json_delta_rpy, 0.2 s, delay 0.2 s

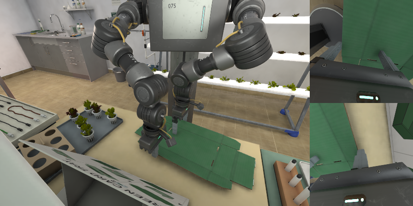R 564 -71 43, 0 0 -100, 93 -37 0, 0. L 348 15 14, 5 -2 -100, 93 -37 6, 110. Base. Camera 926 27 533, -81 -20 -55, -21 98 -4

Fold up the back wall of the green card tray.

{"right": {"position": {"x": -12.9, "y": 5.1, "z": 4.7}, "rotation": {"roll": 1.7, "pitch": 3.1, "yaw": 0.1}}, "left": {"position": {"x": -1.2, "y": 1.1, "z": 1.1}, "rotation": {"roll": 0.0, "pitch": -0.3, "yaw": -0.1}}}
